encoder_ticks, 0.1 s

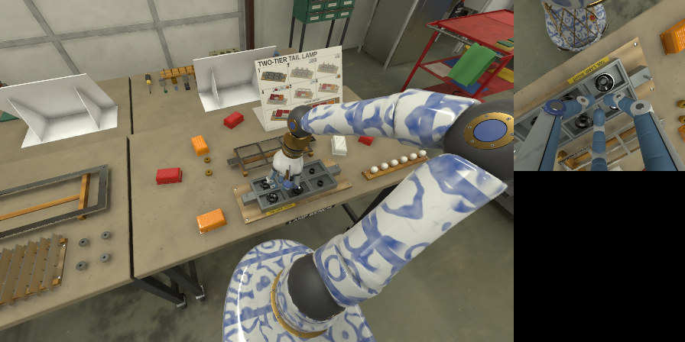R joints 84 35 85 129 -34 54 -14, 378 -46 960, -1 14 -99, 81 58 7, 16, tips 0 -16 146, 14 8 147, -14 8 146. Torso joints 530. Base. Camera 12 133 1547, 59 -16 -79, -26 -97 0
3004,2443,3015,3513,1664,2657,1889,16,0,-16,146,14,8,147,-14,8,146,530,0,0,2048

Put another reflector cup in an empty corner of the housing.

3004,2443,3015,3513,1663,2657,1888,16,0,-16,146,14,8,147,-14,8,146,530,2,-13,2048
